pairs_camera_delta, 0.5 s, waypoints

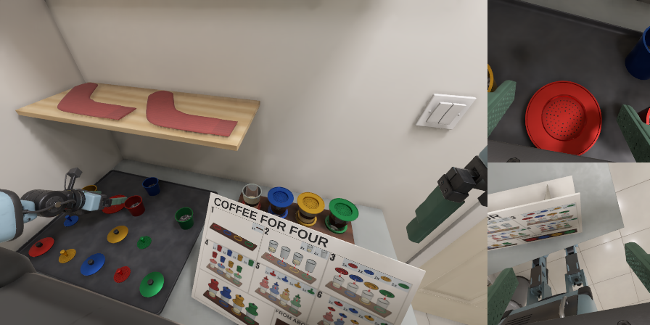R 254 92 209, 0 76 64, 92 25 -30, 110. L -490 127 729, 18 10 98, 97 17 -19, 104. Base. Head 15 40. Camera 619, 0 -77 -64

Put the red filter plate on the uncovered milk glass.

R: position x=+0 y=+0 z=+0 | L: position x=+3 y=+26 z=+19 rotation rx=+0.0 ry=-0.1 rz=+0.1 | base forward=+0 left=+0 turn_left=+0.0 | head pan=-0.2 tilt=+0.0
